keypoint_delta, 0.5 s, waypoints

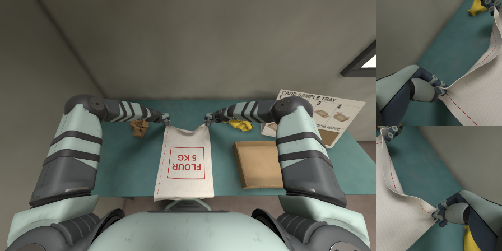R 118 668 468, -14 98 -14, -33 9 94, 0, tips 14 44 103, 19 48 107, 3 39 105, -11 38 102. L -128 669 471, 14 98 -12, -31 -8 -95, 0, tips 11 -40 103, 18 -42 105, 3 -41 106, -11 -38 102. Base. Head 0 55. Camera 1545, 0 82 57, 100 0 0

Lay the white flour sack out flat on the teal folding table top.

R504526540494498493501501495t506538471i494467481m502487492 L500525541508497493501499494t509463472i496527484m502514491r500499500 B500500500
